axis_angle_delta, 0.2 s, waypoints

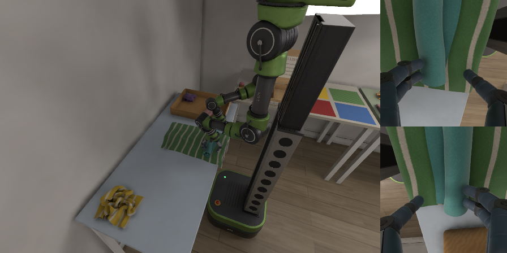R 268 -91 849, 1 0 -100, 100 1 1, 62, tips 0 -41 146, 12 39 147, -12 39 147. L 265 94 849, 1 0 -100, -100 0 -1, 64, tips 0 41 145, 12 -39 147, -12 -41 147. Base. Camera 98 901 1760, 27 -70 -66, -93 -36 0

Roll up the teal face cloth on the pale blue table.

right position: 0.4 0.0 0.6; rotation: -0.05 -1.00 0.00 3.1; gripper: 6.8; thumb: 0.0 -0.3 0.0; index: 0.0 0.3 0.0; middle: 0.0 0.3 0.0
left position: 0.3 0.0 0.6; rotation: -0.05 -1.00 0.00 3.1; gripper: 6.8; thumb: 0.0 0.2 0.0; index: 0.0 -0.3 0.0; middle: 0.0 -0.1 0.0
base: 0.0 0.0 0.0
